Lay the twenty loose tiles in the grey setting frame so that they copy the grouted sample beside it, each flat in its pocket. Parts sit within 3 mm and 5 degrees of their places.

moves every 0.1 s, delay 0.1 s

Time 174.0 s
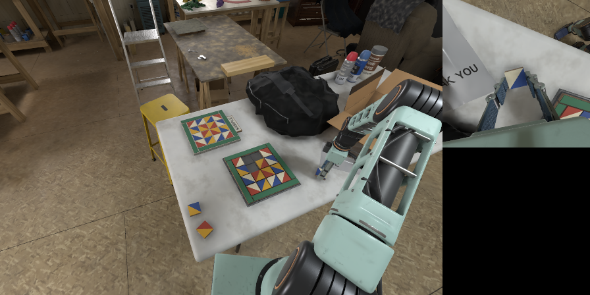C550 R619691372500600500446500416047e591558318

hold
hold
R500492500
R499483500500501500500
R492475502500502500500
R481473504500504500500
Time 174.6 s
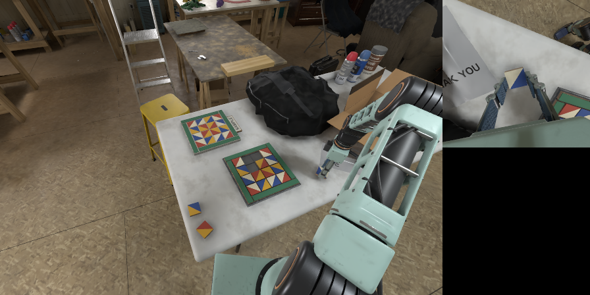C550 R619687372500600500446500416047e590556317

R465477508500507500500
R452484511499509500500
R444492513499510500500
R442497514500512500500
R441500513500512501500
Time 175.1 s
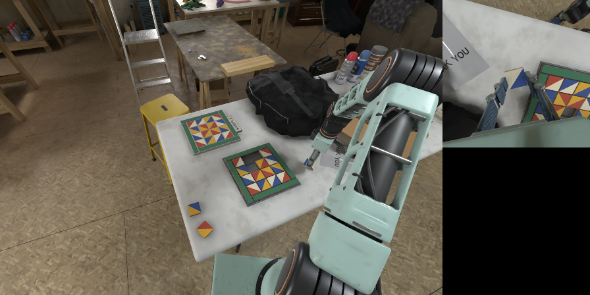C550 R599677377501600500435500424047e577544320

R441500513500511501500
R440500514500511500500
R440500514500512500500
R440501513500512500500
R441502513500511501500
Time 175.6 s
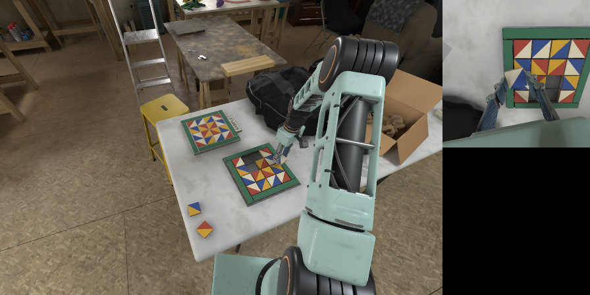C550 R566677384500600500420500441047e556542326

R442506513500511501500
R445511512500511500500
R457515510500508500500
R470514507501506500500
R485509503
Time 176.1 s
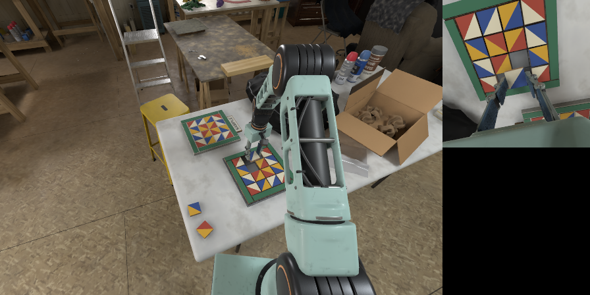C550 R537682390500600499409500457047e537547331

R495503501
R500501500500500501500
hold
R500500500
hold
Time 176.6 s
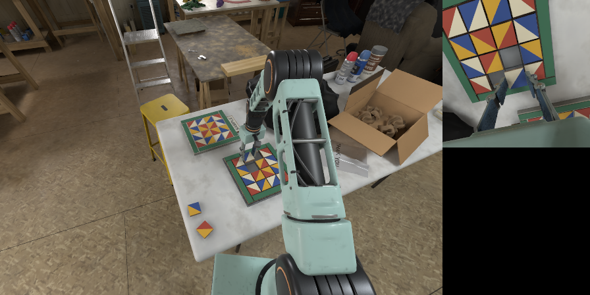C550 R533684391500600500408500460047e534549332

hold
R500502500
R500505500500501500500
R500506500
R500505500
R500504500
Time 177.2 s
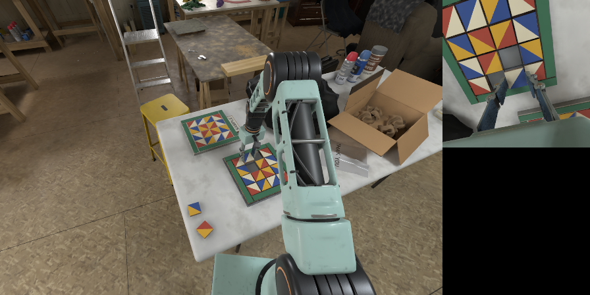C550 R532686391500600500408500461047e534550333

hold
hold
R500500500500500499510
R500500500500500499506
R500500500500500500500
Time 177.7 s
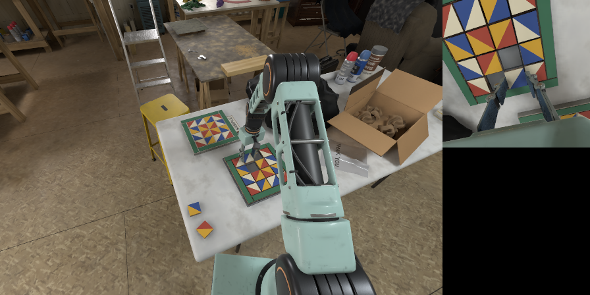C550 R532687391500600500408500461049e534551333

hold
hold
hold
R500494499
R499488498500500500508
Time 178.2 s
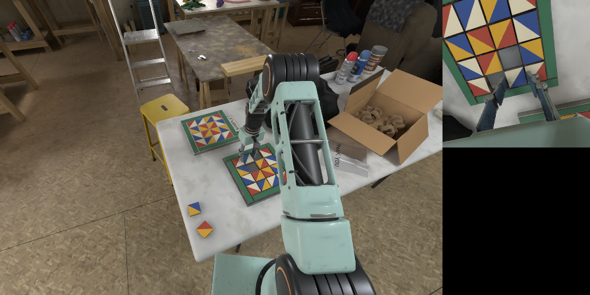C550 R532687391500600500408500461053e534551333

R495483492500499500500
R489482482500497500500
R481486467500495500500
R473492454499493500500e482473481
R469497446499492500500
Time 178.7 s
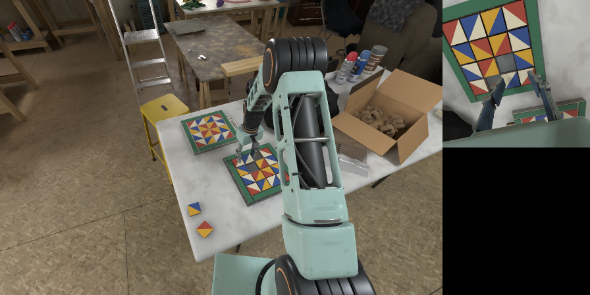C550 R528679382500600501410500457061e532541327

R467499442499492500500
R467499442500492500500
R466500442499492500500
R467500442499492500500
R467500442499492500500
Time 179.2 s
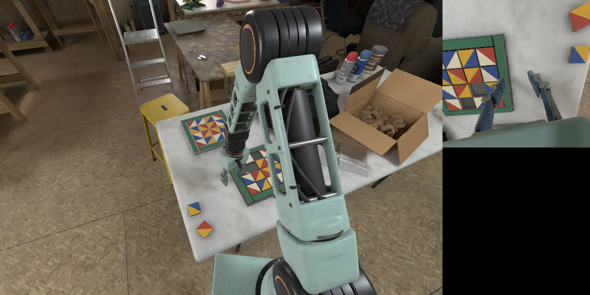C550 R510678352500600501417501444061e520528316

R467500442499492500500
R467502443499492500500
R468508444499492500500
R469513446499492500500
R476516457499494500500
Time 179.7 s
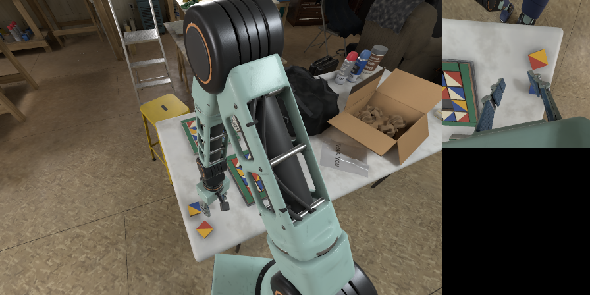C550 R493680320500600501427501432061e502524304

R484515471499496500500
R491510485
R497504495
hold
hold
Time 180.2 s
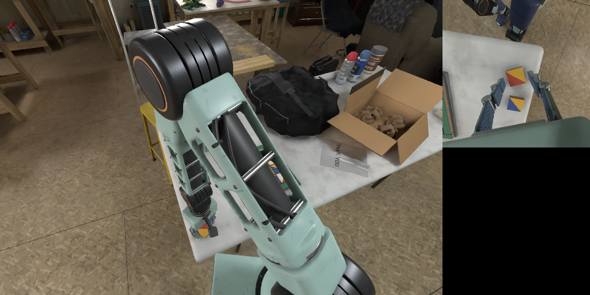C550 R485686306501600500431501427061e490529299

R500500500
R500501500
R500505501500499500500
R499509502
R499510501
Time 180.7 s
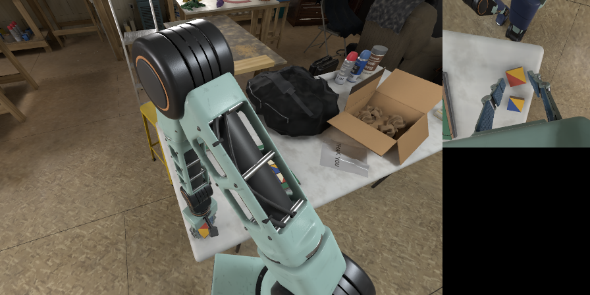C550 R485687306500600500432500427061e490530301

R500508501
R501505500
R500502500
hold
R500500500500500501483
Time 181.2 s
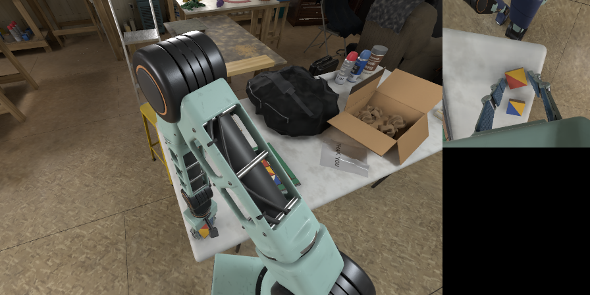C550 R485690307501600500432500427061e489533303

hold
R500500500500500500500
hold
hold
hold
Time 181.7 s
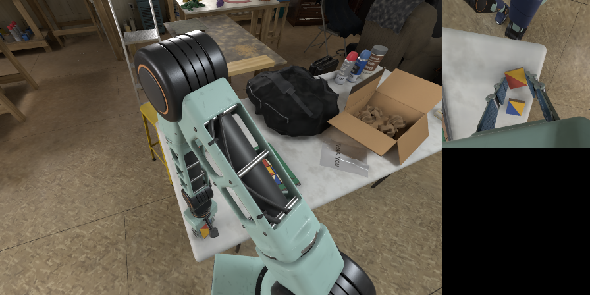C550 R485690307500600500432500427047e489533303

R501492500500500500496
R501484501
R505476507500501500500
R511473516500502500500
R521478529500505500500
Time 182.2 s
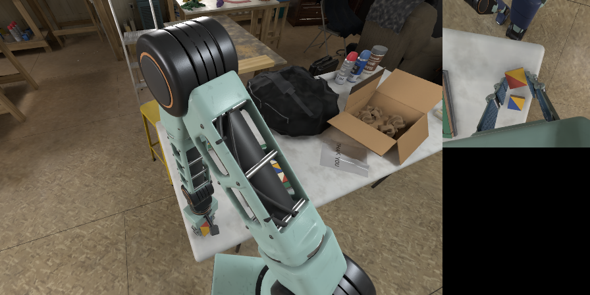C550 R486684308500600500431500427047e493527300

R530485539500507500500
R535493546500508500500
R536498549500508500500
R536500549500508499500
R536500549501508499500
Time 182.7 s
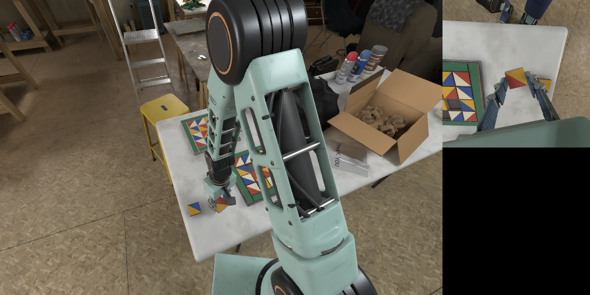C550 R501677329499600499423499436047e513523308

R536500548501508500500
R537500549501508500500
R537501549500508500500e521513517
R536502549501508499500e518516517
R535506547501508499500e519520518
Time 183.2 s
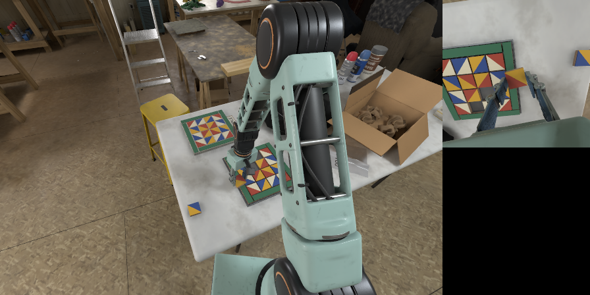C550 R521677356500600499414499449047e528529318

R534511545501508500500e519524519
R526513536501506500500
R518513525501504500500
R509508512
R503503504501501500500
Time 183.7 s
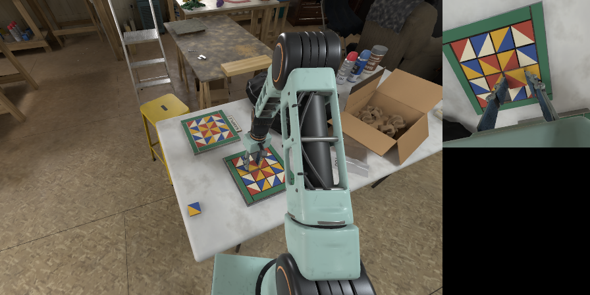C550 R537683377500600499409499460047e537541328

hold
R499500500
hold
hold
R501503500
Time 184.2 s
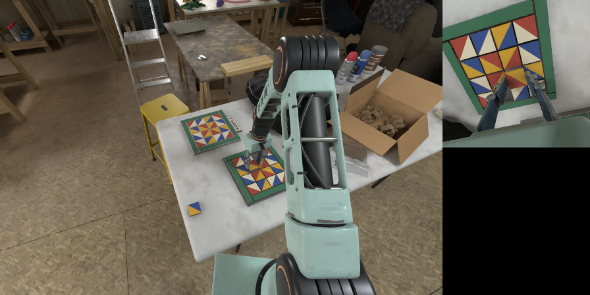C550 R537684378500600500408500460047e537542328

R501506500
R501508500500501500500
R500507500
R500505500
hold
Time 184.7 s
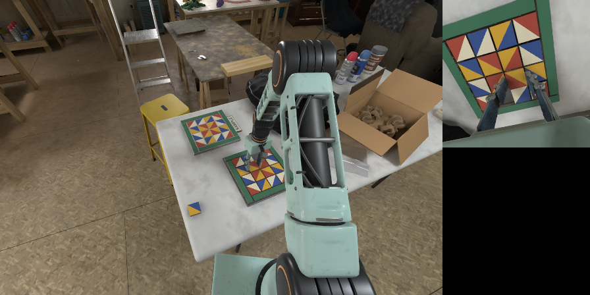C550 R538687378500600500408500461047e537544330

R500501500
R500500500500500500510
R500500500500500500506
hold
hold
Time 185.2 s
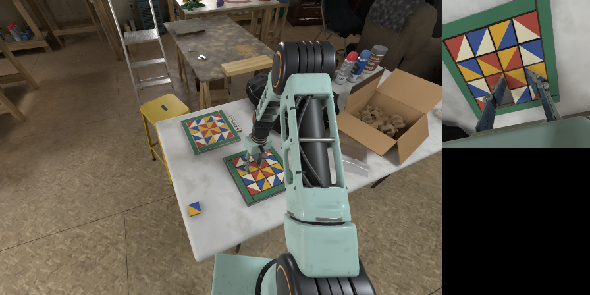C550 R538687378500600500408500461055e537544330

hold
hold
R500494500
R499488499500500500508
R492484494
R483484487
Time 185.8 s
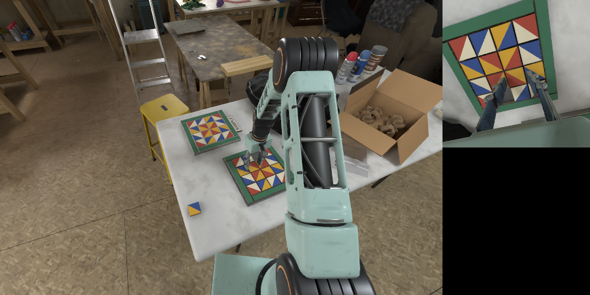C550 R538685378500600500408500461054e537542329

R469488477500501500500
R457494467
R450498461500501499500
R448499459500502499500
R447500458500502500500
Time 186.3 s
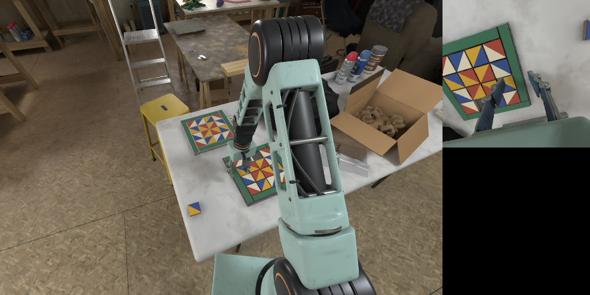C550 R517680362500600500407501463061e525533321

R447500459
R447501459499501500500
R447502460499502500500
R448507459
R451511461500501501500
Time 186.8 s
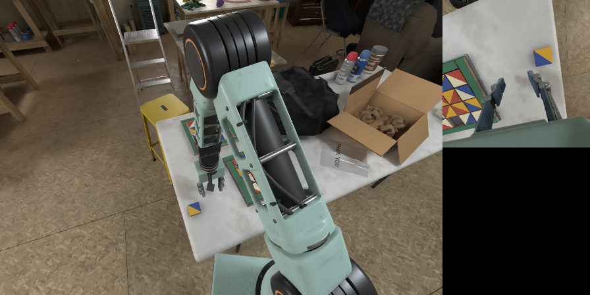C550 R488680339501600500406501466062e503529310

R462514470500501501500
R474513480
R487509490
R495504497
R499501500
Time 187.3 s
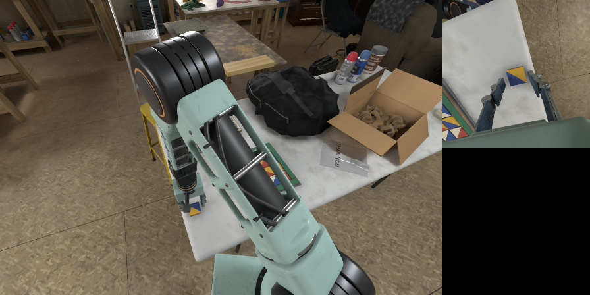C550 R473686327500600500406500467061e488533302

R500500500500501500500
hold
hold
R501505501
R501510502
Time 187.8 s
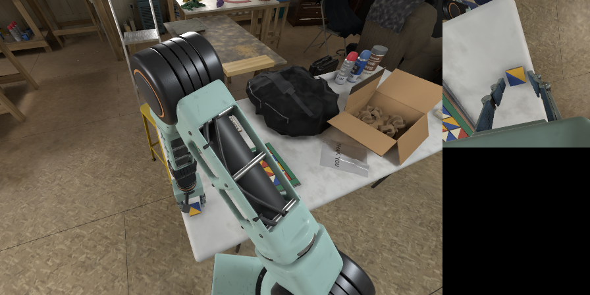C550 R473687327500600500405500467061e488533302

R500511502
R500508501
R500505500
R500502500
hold
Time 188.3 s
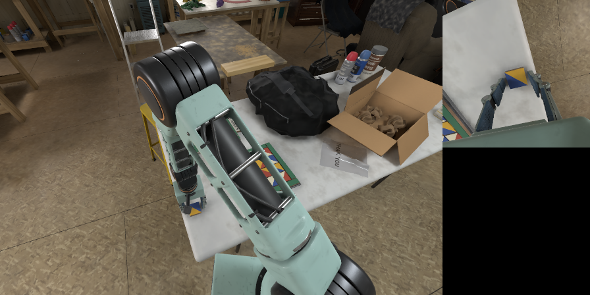C550 R473691327500600500405500467062e487537305

R500500500500500500483
hold
hold
hold
hold
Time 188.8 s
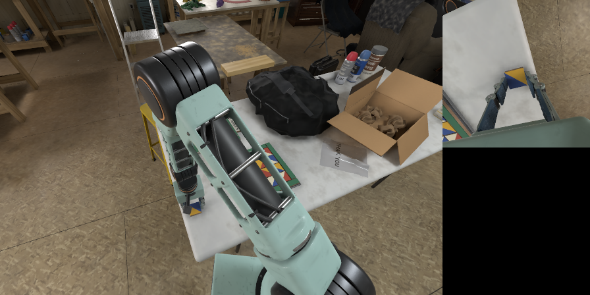C550 R473691327500600500405500467047e487537305

hold
R500492500500500500496
R501483501500501500500
R507475506500504500500
R516472514500509500500
R529476527499517500500
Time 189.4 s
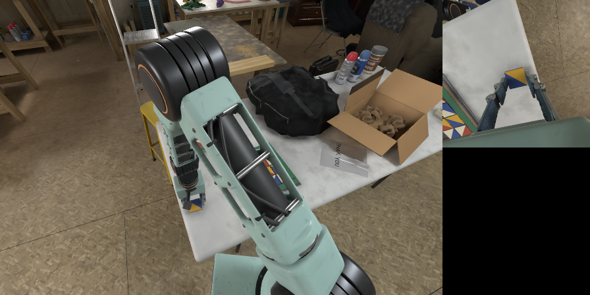C550 R475683329500600501404500471047e490532303

R540483538499524500500
R547492544500528500500
R550497547501529500500
R550500547500529500500
R550500546500529500500
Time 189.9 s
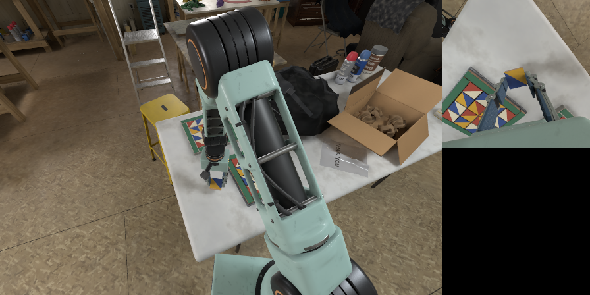C550 R498677351500600500402500519047e504529310

R550500545501530499500
R550500546501530499500
R550501547501529500500
R550503547501529500500
R549507545501529499500e513531523
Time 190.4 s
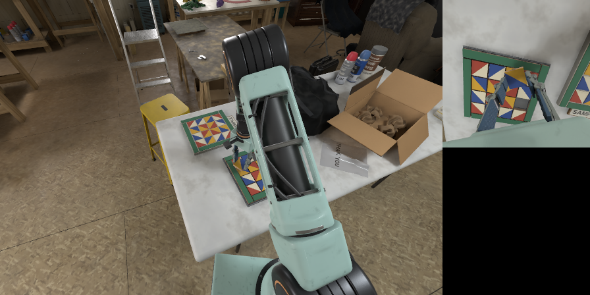C550 R525677377500600499427500568047e515538322

R546512543501527499500
R536516535501521500500
R525515524501515500500
R513509512502508499500
R504504504
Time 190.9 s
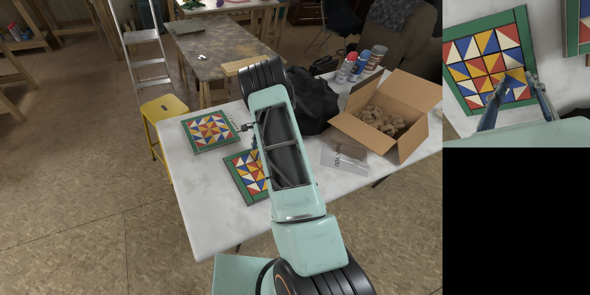C550 R544684395500600499460501592047e523555333

hold
R499500499500500500500
hold
hold
R498503501
R497505501
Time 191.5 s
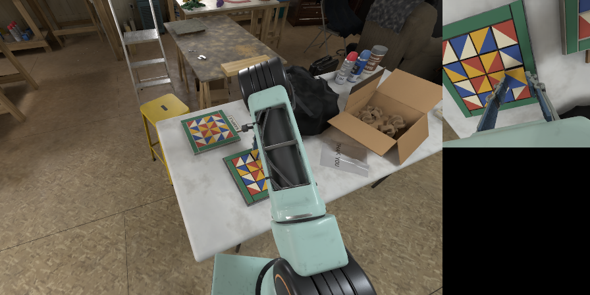C550 R545684395500600500461500592047e523556334

R498506500
R499506500
R500504500
R500502500
hold
